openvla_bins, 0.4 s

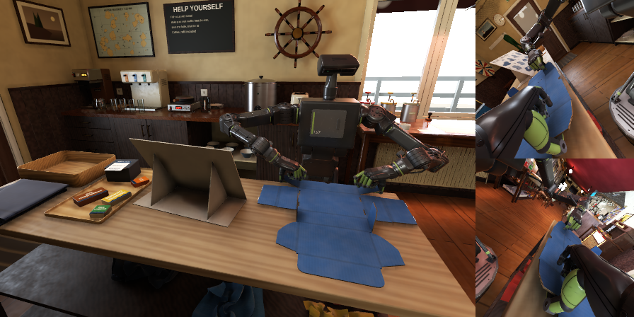R 249 107 1080, 25 93 29, 93 -14 -33, 29, tips 16 16 107, 16 78 108, 6 44 75, -10 40 66, -21 39 59. L 528 134 1004, -22 88 42, 94 31 -16, 30, tips 16 -16 107, 16 -78 107, 6 -44 74, -10 -40 66, -21 -39 60. Base. Camera 518, -1 -93 -36

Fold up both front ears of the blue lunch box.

160 105 109 121 138 104 77 128 128 128 128 128 128 128 128 128 128 128 128 128 128 128 95 99 126 134 119 152 79 128 129 128 128 128 128 128 128 128 128 128 128 128 128 128 128 128 128
